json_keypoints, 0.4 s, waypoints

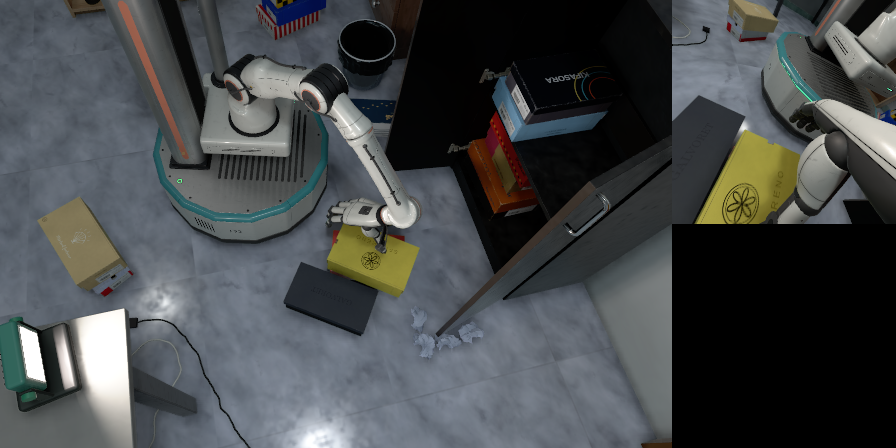R 418 -359 257, 3 -6 -100, -87 49 -6, 136, tips 20 -34 163, 30 168 164, 6 168 165, -18 169 160, -40 165 132. Base. Camera 297 -1026 1747, 3 43 -90, 100 2 5
{"arm": {"points": [414.0, -351.9, 377.1, 485.7, -397.3, 261.8, 349.9, -320.5, 253.0], "thumb": [19.7, -34.4, 163.4], "index": [29.8, 167.7, 164.1], "middle": [5.8, 168.1, 164.9], "ring": [-17.5, 169.0, 160.2], "little": [-39.9, 165.2, 132.1]}, "base": [0.0, 0.0, 0.000]}

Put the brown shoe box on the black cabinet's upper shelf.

{"arm": {"points": [414.1, -351.9, 377.1, 485.8, -397.3, 261.8, 349.9, -320.5, 253.0], "thumb": [21.5, -34.9, 163.0]}, "base": [0.0, -2.9, -0.039]}
